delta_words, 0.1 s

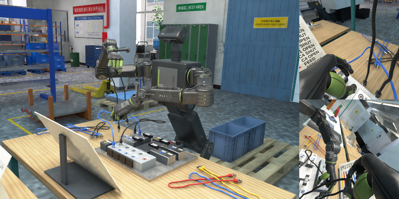R -163 209 1467, 5 95 -31, 39 -31 -87, 0, tips 17 34 107, 19 50 108, 7 45 63, -10 43 56, -22 42 51. L -147 436 1417, -12 85 52, 97 -1 24, 26, tips 15 -26 124, 23 -67 125, 6 -68 126, -10 -40 66, -22 -39 60. Base. Camera 612, 1 23 97, 100 -3 0

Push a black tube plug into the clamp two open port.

R right 0t501508496i502492494m500500500r500500500l501499501 L left 1 down 18 away 7 tipnear 2 open 1t500500500i500500500m500501500r500500500l500500500 B500500500
